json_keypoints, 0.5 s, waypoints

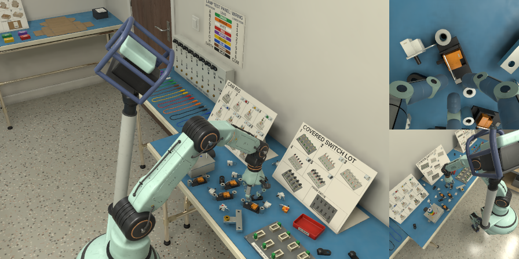R 446 259 53, -2 -6 -100, -100 6 2, 20, tips 0 -17 146, 17 10 148, -15 8 147. Base. Camera 88 -1042 1284, 7 83 -55, 100 -9 -1
{"arm": {"points": [448.8, 265.3, 172.6, 466.1, 257.3, 52.4, 425.8, 259.7, 53.3], "thumb": [0.0, -17.4, 146.4], "index": [17.1, 10.4, 147.6], "middle": [-15.1, 8.3, 146.5]}, "base": [0.0, 0.0, 0.000]}

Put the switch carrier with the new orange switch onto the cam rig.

{"arm": {"points": [449.1, 265.3, 200.7, 465.4, 257.3, 80.5, 426.6, 259.7, 81.4], "thumb": [0.0, -17.3, 146.4], "index": [15.2, 8.9, 146.7], "middle": [-15.0, 8.3, 146.6]}, "base": [0.0, 0.1, 0.000]}
